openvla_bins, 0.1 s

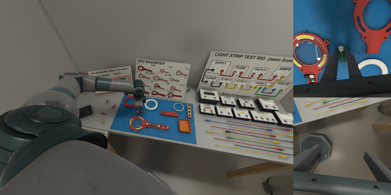R 573 192 260, 0 64 77, 84 42 -35, 128. L -49 104 874, 0 64 77, 4 -77 64, 22. Base. Head 33 50. Camera 755, 0 -64 -77

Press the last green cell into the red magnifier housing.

128 128 128 128 128 128 255 129 128 128 128 128 128 44 128 128 128 128 128
